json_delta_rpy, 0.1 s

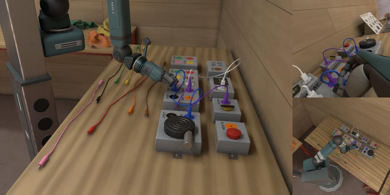R 308 -494 78, 79 -40 -47, -45 -89 1, 0, tips 19 37 105, 19 52 107, 7 45 63. Base. Camera -319 -1152 481, 53 71 -46, 81 -59 0

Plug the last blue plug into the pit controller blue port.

{"arm": {"position": {"x": -0.7, "y": -0.6, "z": 0.3}, "thumb": {"thumb_x": -1.0, "thumb_y": -4.9, "thumb_z": 2.8}, "index": {"index_x": -2.0, "index_y": 6.0, "index_z": 3.2}, "middle": {"middle_x": 0.0, "middle_y": 0.5, "middle_z": 1.7}}}
